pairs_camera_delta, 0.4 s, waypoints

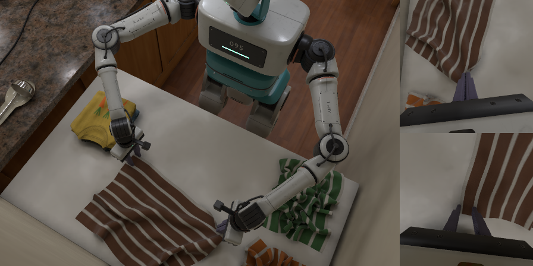R -255 99 1407, 0 45 89, -55 75 -37, 34. L 72 328 1236, -28 38 88, 29 -84 45, 2. Base. Camera 2121, 0 -44 -90

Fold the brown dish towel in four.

R: position x=+0 y=+1 z=+3 grip=-3 | L: position x=+0 y=+0 z=+0 rotation rx=+0.0 ry=+0.1 rz=+0.0 grip=-2 | base forward=+0 left=+0 turn_left=+0.0
